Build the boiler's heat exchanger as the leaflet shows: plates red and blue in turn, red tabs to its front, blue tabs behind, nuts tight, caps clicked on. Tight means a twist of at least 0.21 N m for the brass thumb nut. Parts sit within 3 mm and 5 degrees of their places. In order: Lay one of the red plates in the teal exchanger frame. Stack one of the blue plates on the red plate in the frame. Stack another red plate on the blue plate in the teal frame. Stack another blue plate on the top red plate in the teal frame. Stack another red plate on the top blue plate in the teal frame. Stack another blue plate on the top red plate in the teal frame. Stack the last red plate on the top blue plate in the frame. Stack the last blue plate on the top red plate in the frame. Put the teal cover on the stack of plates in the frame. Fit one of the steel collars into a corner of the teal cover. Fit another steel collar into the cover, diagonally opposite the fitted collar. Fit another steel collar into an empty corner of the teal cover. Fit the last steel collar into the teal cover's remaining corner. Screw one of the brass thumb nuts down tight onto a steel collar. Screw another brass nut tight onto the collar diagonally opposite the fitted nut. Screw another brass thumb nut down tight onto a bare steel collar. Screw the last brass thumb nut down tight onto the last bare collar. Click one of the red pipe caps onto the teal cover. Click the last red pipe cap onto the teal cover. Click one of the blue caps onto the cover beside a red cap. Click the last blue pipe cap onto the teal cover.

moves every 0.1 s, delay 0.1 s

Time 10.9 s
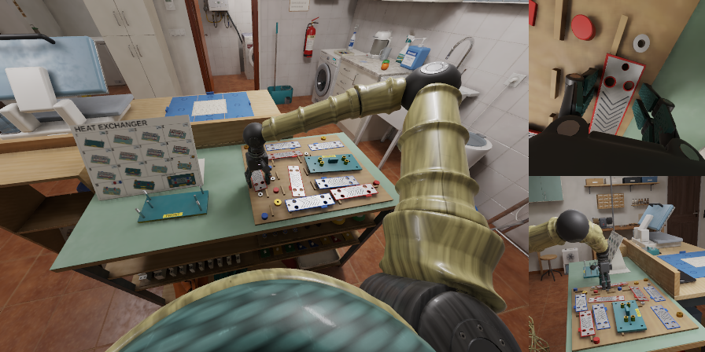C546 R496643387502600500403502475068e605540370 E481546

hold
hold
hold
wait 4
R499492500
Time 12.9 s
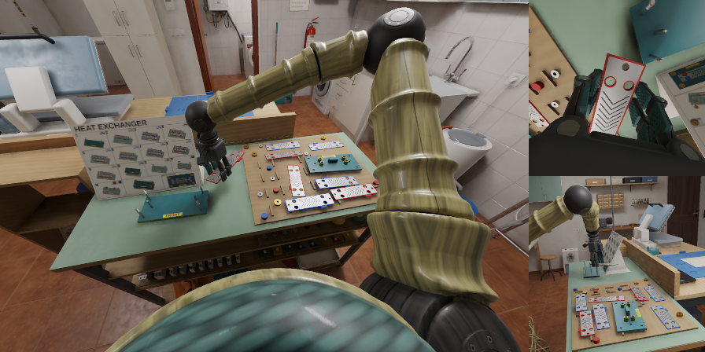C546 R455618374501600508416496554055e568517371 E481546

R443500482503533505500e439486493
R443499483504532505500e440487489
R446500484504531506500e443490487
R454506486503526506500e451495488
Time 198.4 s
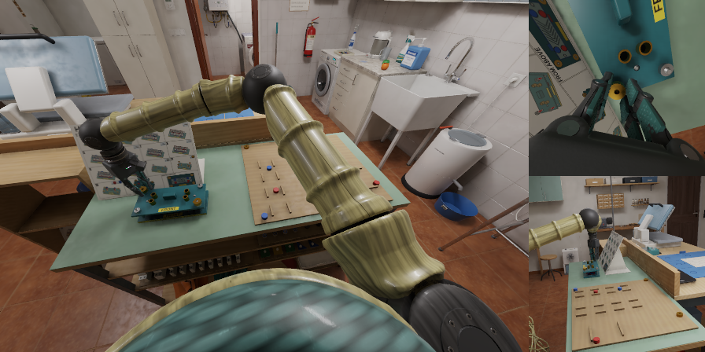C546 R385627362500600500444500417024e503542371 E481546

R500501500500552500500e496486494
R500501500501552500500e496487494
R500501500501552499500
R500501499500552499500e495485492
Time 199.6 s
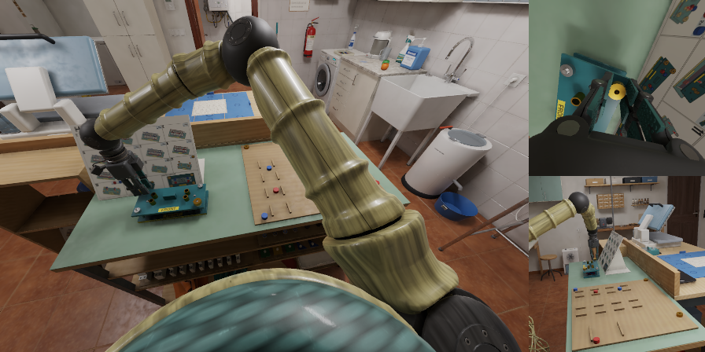C545 R386627362500600500488500599024e496520359 E481546

R500501498501554499500
R500501498501555499500e487481479
R500501498500555499500
R500501498500554499500
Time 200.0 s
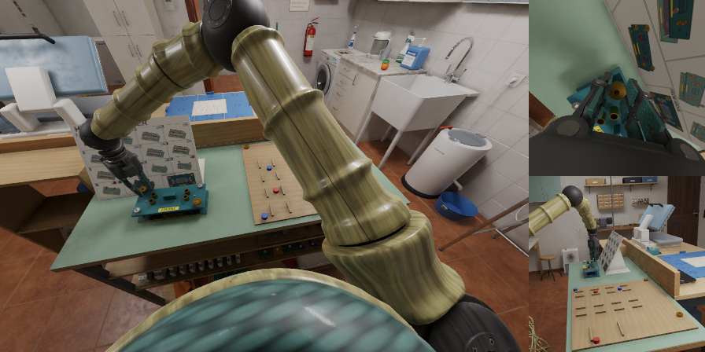C545 R386627362500600500565500576024e491511351 E481546

R500501498501554499500e483481474
R500502498501554499500
R500502498500554499500
R500502498500552499500e482488473
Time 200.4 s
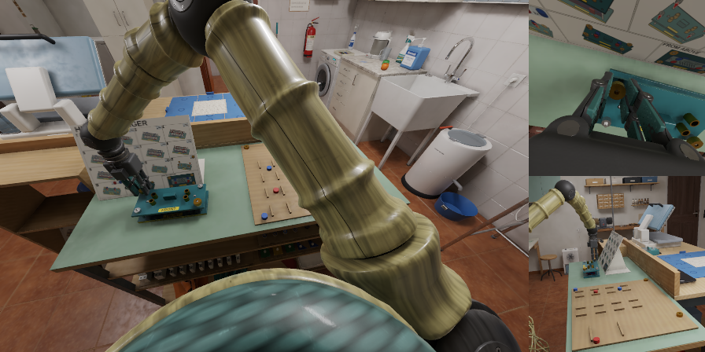C546 R385627362499600500600501503024e484503340 E481546

R500502498500548499500e490494485
R500501498500545499500e497499496
R500501498500545499500e500502501
R500501498500545499500e498500498
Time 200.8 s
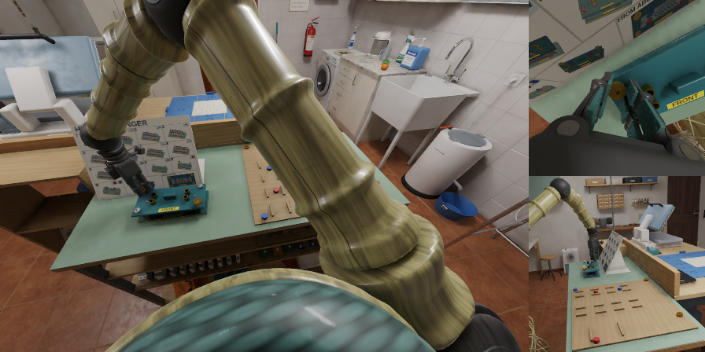C546 R386627362500600500576500435024e480499333 E481546

R500501498500545499500e498500498
R500501498500545499500e500501501
R500502498500526500510e503503506
R500501498499487500507
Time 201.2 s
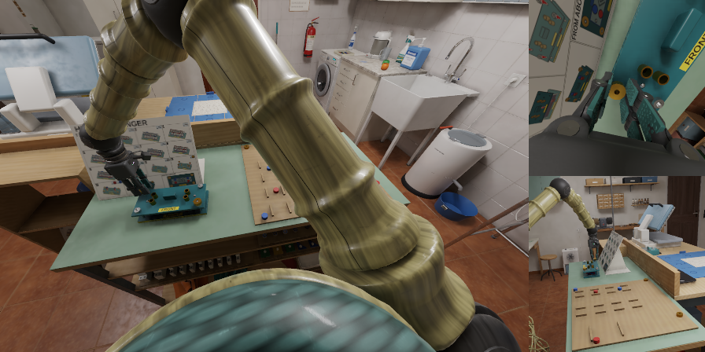C546 R386627362500600500521500402024e480499332 E481546

R500500499499458500500e515513525
R500499500500448501500
R500500501500447501500e517517527
R500499500500448500500
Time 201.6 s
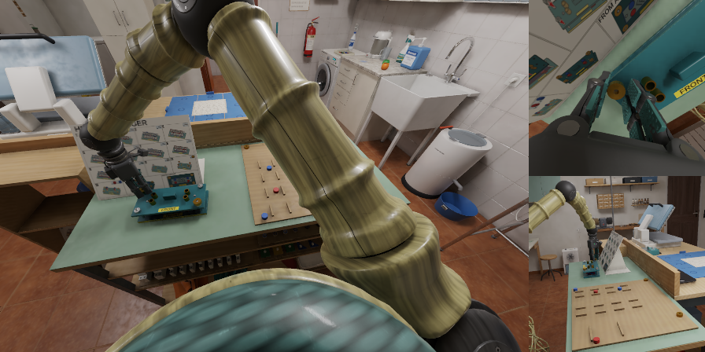C546 R386627362500600500573500431031e485504341 E481546

R500500500499448500500e514520525
R500500500499448500500e514521525
R500500501500448500500
R500500500500447500500e511520519
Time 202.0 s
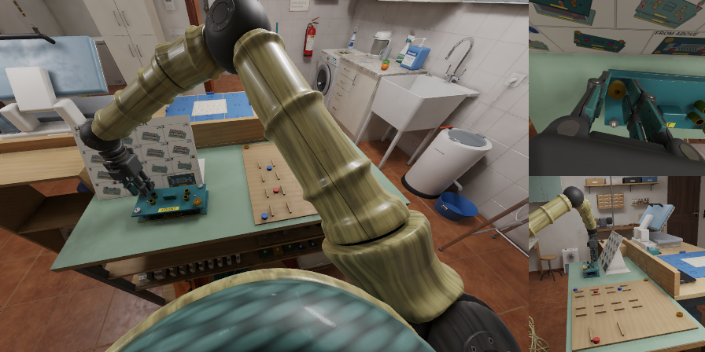C546 R386628362500600500600500504031e491512352 E481546

R500500499500448500500
R500500500500448501500e510521517
R500500501499448500500
R500500500499448500500e508521515
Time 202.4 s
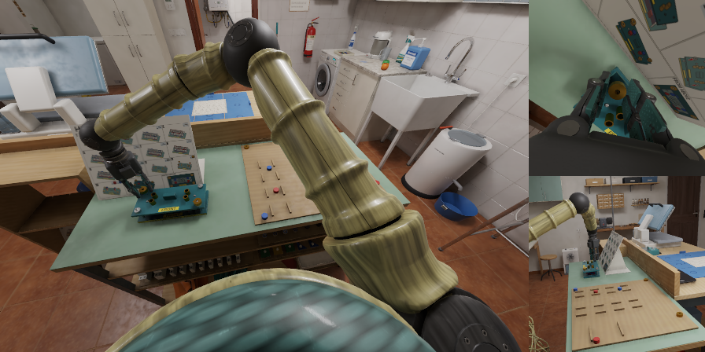C546 R386627362500600500567500575031e496520360 E481546

R499500500500448500500
R500501500500448500500e507518511
R500500499500448500500e507520511
R500500500500448500500
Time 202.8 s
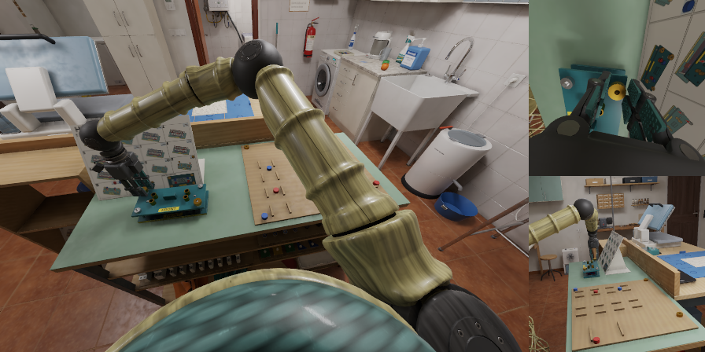C545 R386628362500600500493500600031e499529365 E481546

R500500500499448500500e505517509
R500499499499448500500
R500501500500448500500e504516507
R500500500500447501500
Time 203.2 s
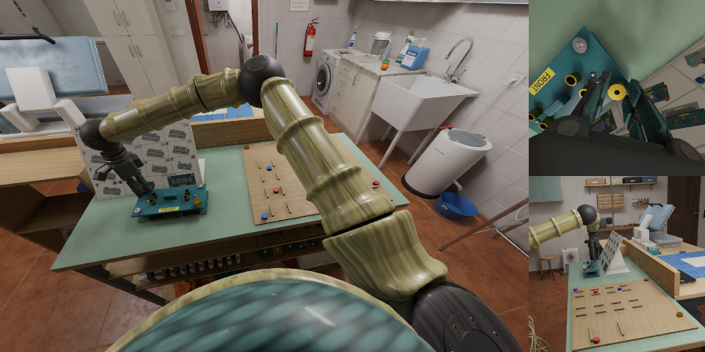C546 R386627362500600500424500565031e501536369 E481546

R500500500499447500500e504515506
R500499500500448500500e503516506
R500501500500448500500
R500501500500448500500e502512504
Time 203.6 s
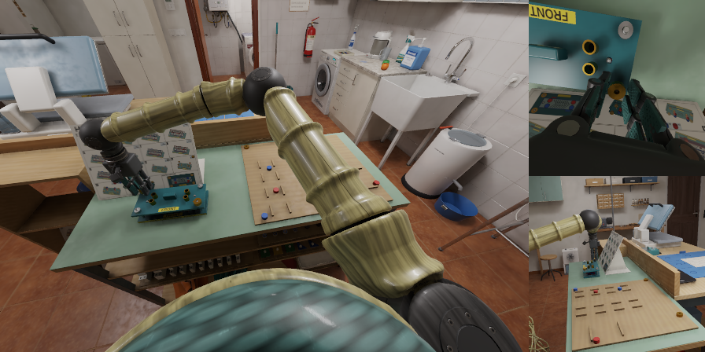C546 R386627362500600500401500490031e503543372 E481546

R500500499500448500500
R500500500499449500500e503513504
R500499500499450500500
R500500500500451500500e502511503
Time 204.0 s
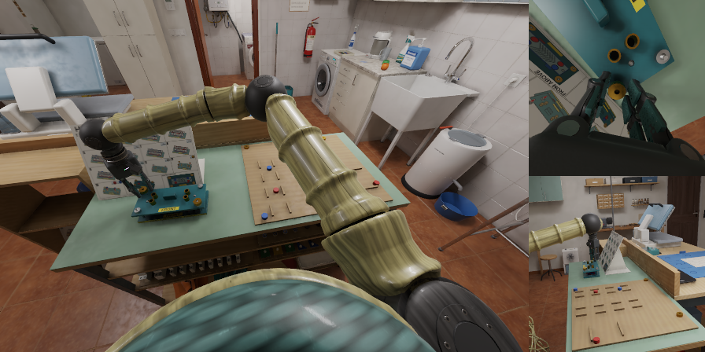C545 R386627362500600500437500422031e504548373 E481546

R500500500500457500500
R500500500500475500500
hold
hold
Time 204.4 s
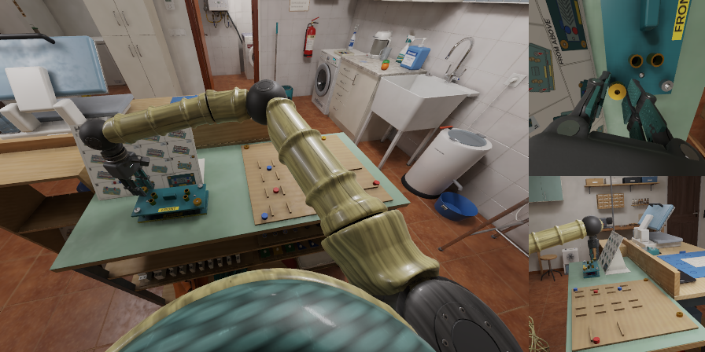C546 R386627362500600500482500402031e504551374 E481546

R500500500500522500489e500499500
R500500500500544500500
R500500499500552500500e499489497
R500499499501552500500e499490497
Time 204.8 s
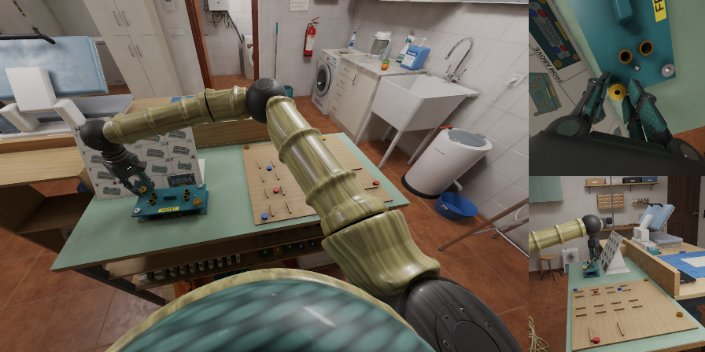C546 R386628362500600500443500418031e504550374 E481546

R500500500501551500500e499490497
R500500500500551500500e498490497
R500500500500552500500
R500500500500552500500e497486495
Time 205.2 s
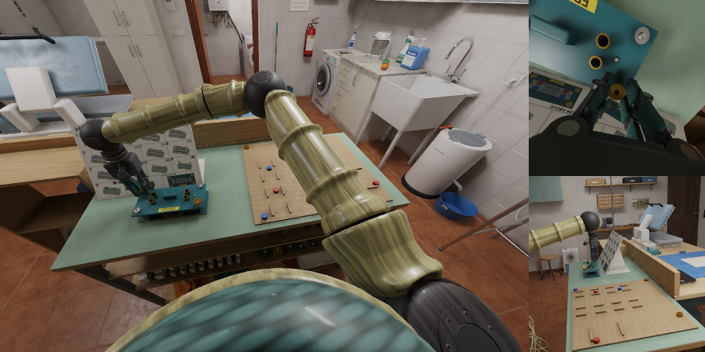C546 R386628362500600500402500482023e503545373 E481546

R500500500501552500500e497490496
R500500500501552500500
R500500500500551500500e497485494
R500500500500551499500e496485493
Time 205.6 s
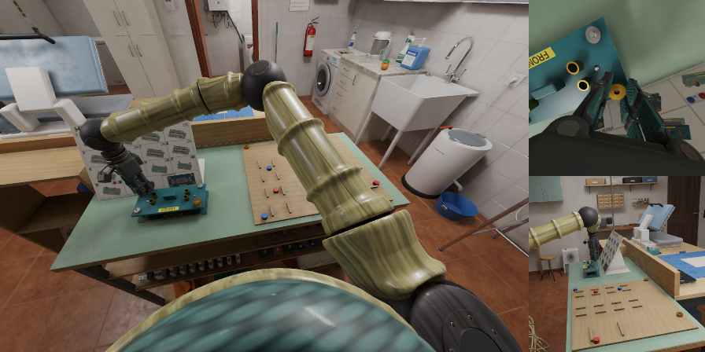C546 R385628362499600500418500558023e502539370 E481546

R500500500500552499500e495484492
R500500500501552499500e495484492
R500500499501552499500
R500500499500552500500e494483490
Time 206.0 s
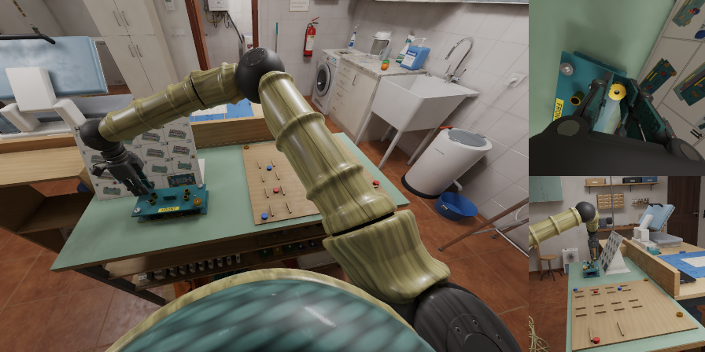C546 R385628362500600500484500599023e501533367 E481546

R500501499500552500500
R500501499500553499500e492482488
R500501499500554499500e492482488
R500501499501554499500e491482486
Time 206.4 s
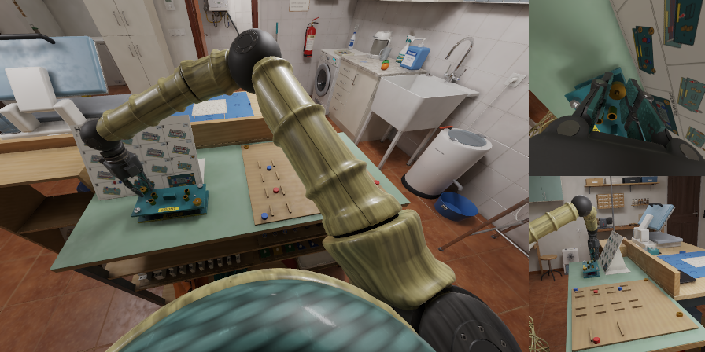C545 R385628362500600500560501580023e498525363 E481546

R500501499501554499500
R500501499500554499500e489479481
R500501498500555499500e488480481
R500501498501555499500
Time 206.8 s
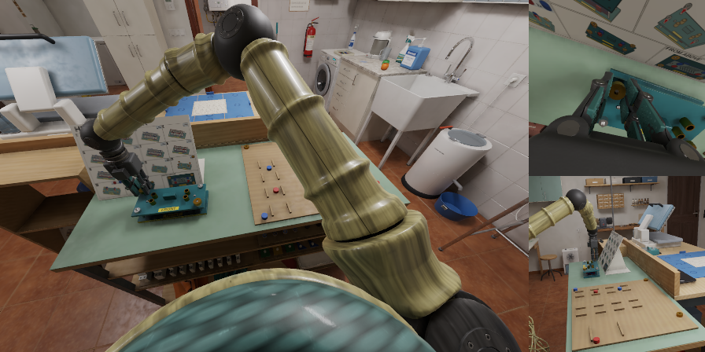C545 R386627362500600500599500510023e494516356 E481546

R500501498501554499500e486480477
R500501498500554499500
R500501498500554499500e484482475
R500501498500554499500
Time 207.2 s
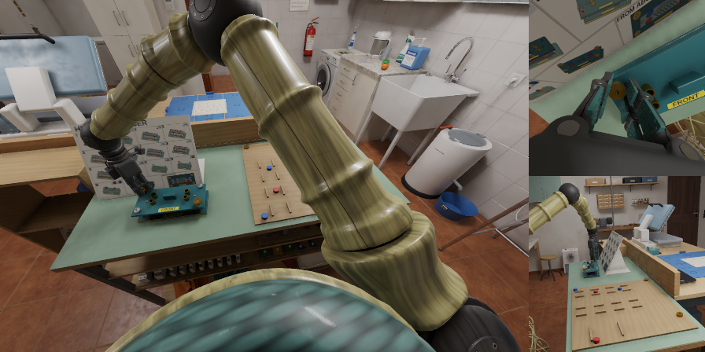C546 R385627362499600499574500433023e488507346 E481546

R500501498500551499500e483485474
R500501498501539499500
R500501498500519499510
R500501498500486500507e504505508
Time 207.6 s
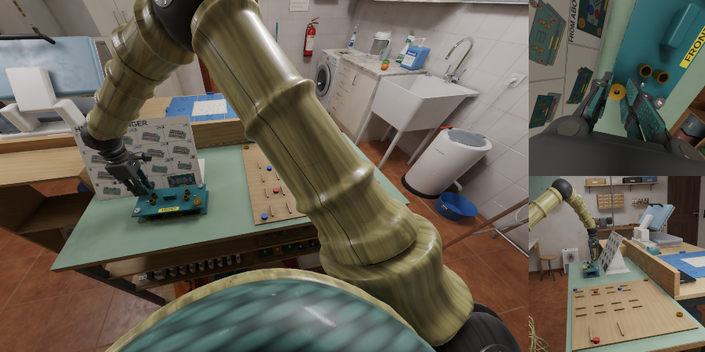C545 R386628362500600500518500402023e481501335 E481546

R500501498500459500500
R500500501500449500500e516516526
R500499501500447500500
R500500500500447500500e516519526
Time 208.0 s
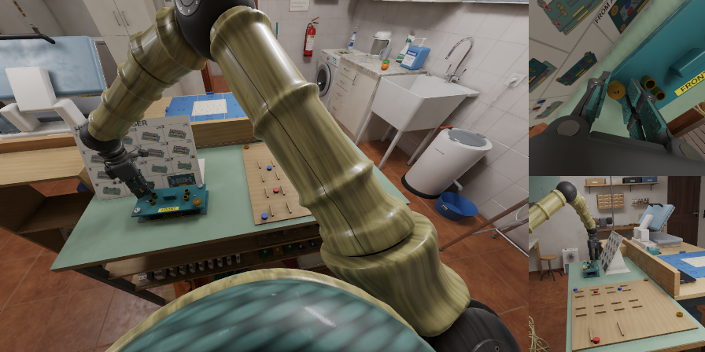C546 R386628362500600500570500428031e485505342 E481546

R500500499499448500500
R500500500499448500500e514520523
R500499501500448501500
R500500500500448501500e512520519
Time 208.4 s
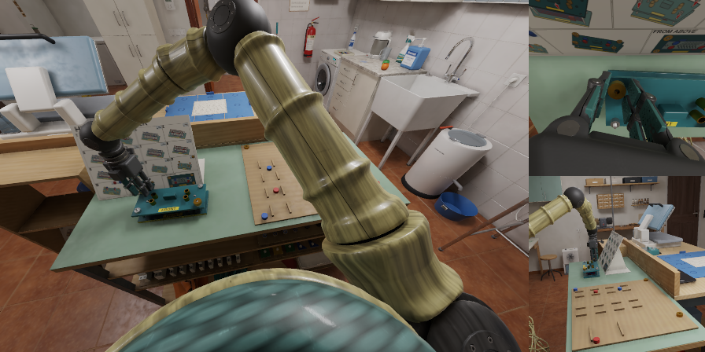C546 R386628362500600500600500501030e492513352 E481546

R500500500500448500500
R500500500499448500500e509522517
R499500500499448500500
R500501500500448500500e507521514
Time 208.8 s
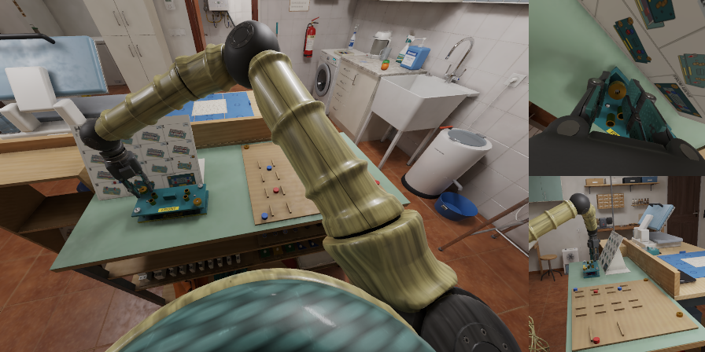C546 R386628362500600500570500572031e497521360 E481546

R500500500500448500500
R500500500500448500500e507518511
R500500500500448500500
R500500500499448500500e506519510
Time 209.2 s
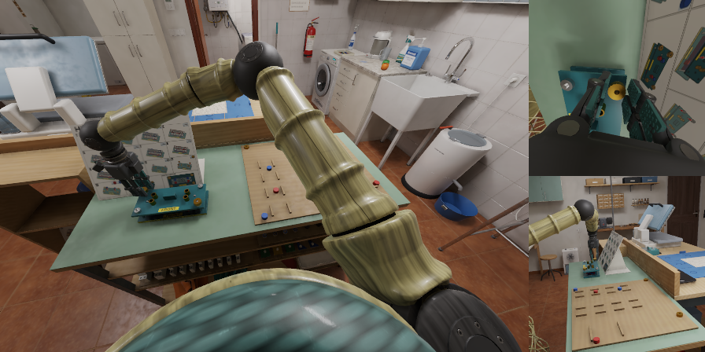C546 R386628362500600500497500600030e499530366 E481546

R500500499499448500500
R500500500500447500500e505517508
R500500500500447501500
R500501500500448500500e504515506
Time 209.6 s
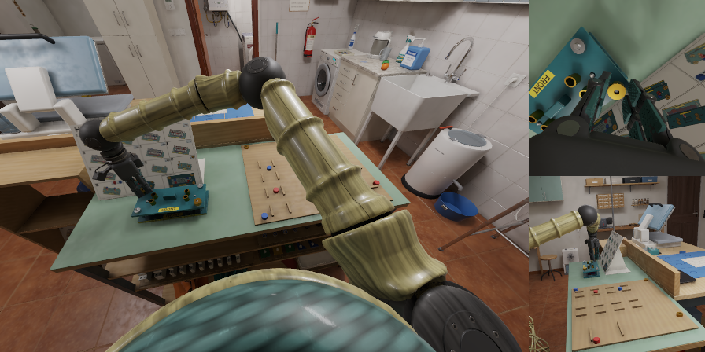C545 R386628362500600500426500567031e502538369 E481546

R500500500500448500500
R500500499500448500500e503513505
R500499499500448500500
R500500500500449500500e502512504
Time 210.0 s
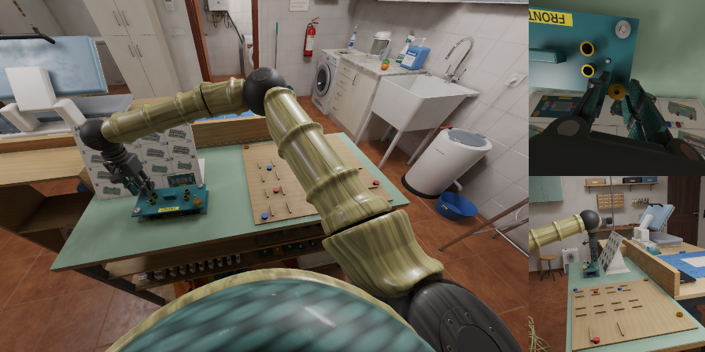C545 R386628362500600500400500494030e503543372 E481546

R500500500499450500500e502516505
R500501500499450500500
R500500500500450500500e502510503
R500500500500451500500
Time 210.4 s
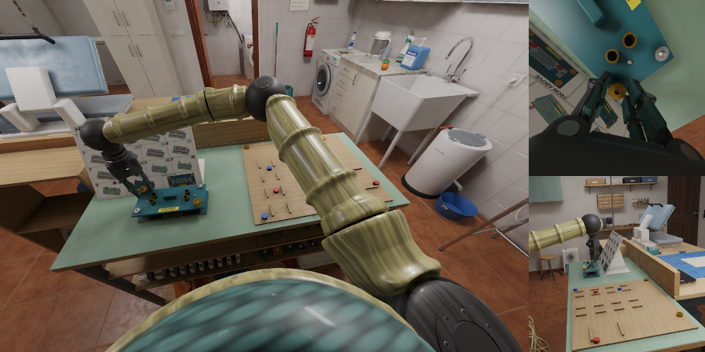C546 R386628362500600500433500426030e504549373 E481546

R500500500500453500500e501509502
R500500500500469500500
hold
hold
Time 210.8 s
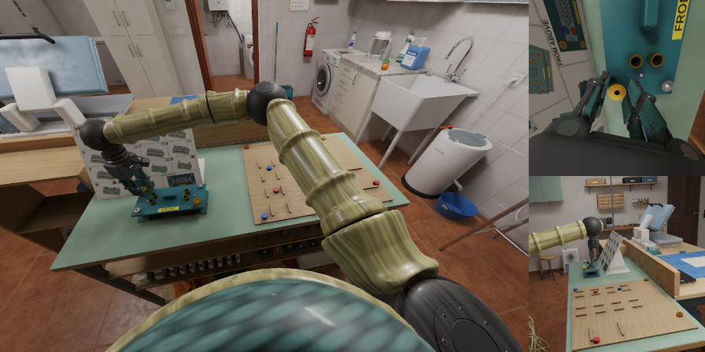C546 R386628362500600500482500402030e504552374 E481546

R500499500500500500500
hold
R500500500
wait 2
R500500500500522500489e500499500
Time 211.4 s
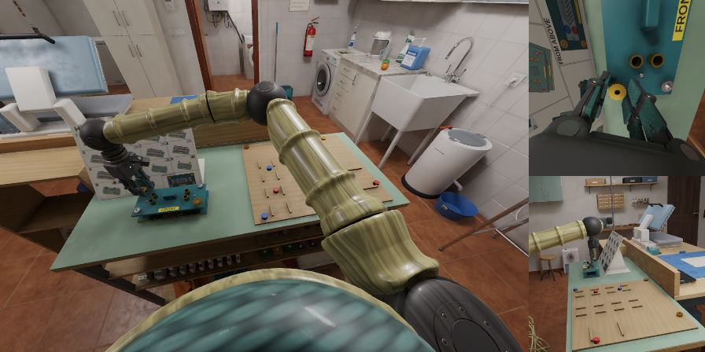C546 R386628362500600500482500402031e504552374 E481546

R500500500500544500500
R500500499500551500500e499488497
R500500500501552500500e498490497
R500500500501552500500
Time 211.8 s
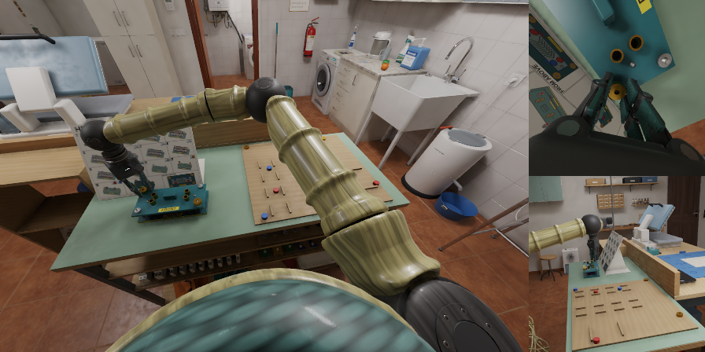C545 R386628362500600500428500431023e504549374 E481546

R500500500500552500500e498490497
R500500500500552499500
R500500500500551499500e497487495
R500500500501552500500e497489496
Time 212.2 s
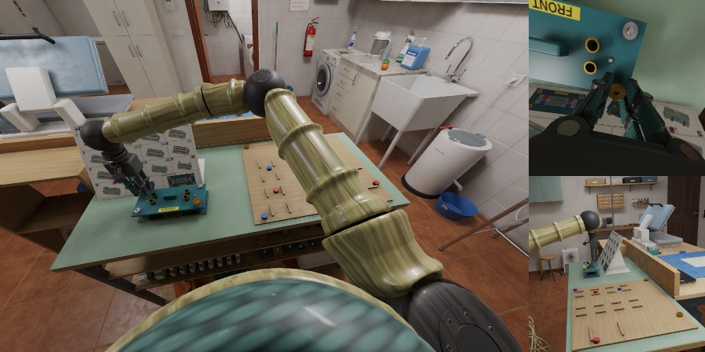C546 R385628362500600499400500502023e503544372 E481546

R500500500501552499500
R500500500500552499500e495485493
R500500499501552499500e496485493
R500500499501551500500
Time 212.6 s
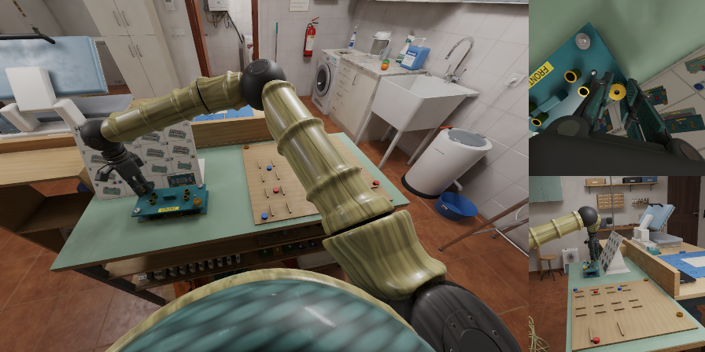C545 R386628362500600500432500573023e502538370 E481546

R500500499500551500500e496485493
R500500499500552499500
R500500499500552499500e494484491
R500500499500552499500
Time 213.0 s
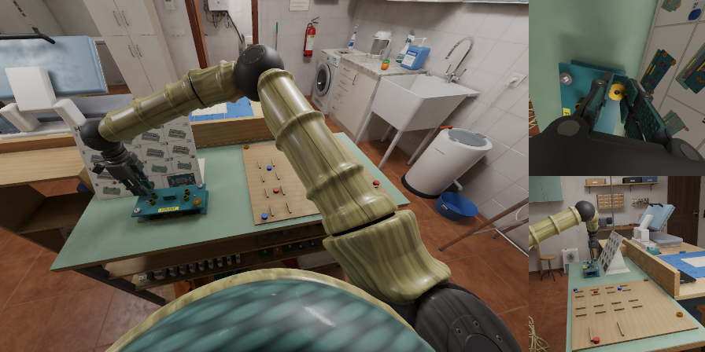C546 R385628362500600500503500600023e500531366 E481546

R500500499500553500500e493483489
R500500499501554500500e493482488
R500500499501555499500
R500500499500554499500e489480484
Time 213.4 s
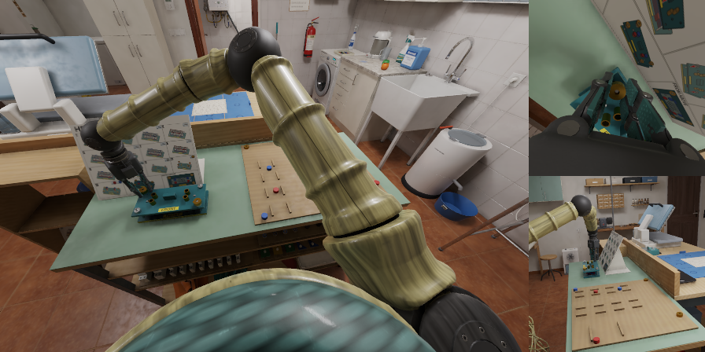C546 R385628362499600500575501566023e497524362 E481546

R500500499500554499500e490481484
R500500499501554499500e488481482
R500500498501554499500
R500501498500554499500e486479477
